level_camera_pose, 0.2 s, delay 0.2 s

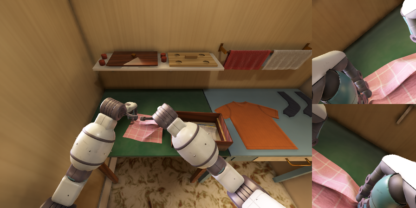R 34 612 434, 0 100 2, 14 -2 99, 0, tips 20 49 153, 31 62 154, 6 61 155. L -144 612 464, 0 100 2, -19 2 -98, 0, tips 18 -53 151, 31 -64 155, 5 -65 155. Base. Head 0 46. Camera 682, 0 72 70, 100 0 0
R508653358500600502514498599000t500500500i500500500m500500500 L464653366500600502481502402000t500500500i500500500m500500500 B500500500 E500500

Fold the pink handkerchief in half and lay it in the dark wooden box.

R509651360500600502513498599000t504527489i498484493m501491495 L464654366500600501482501402014t500519501i502483502m499487501
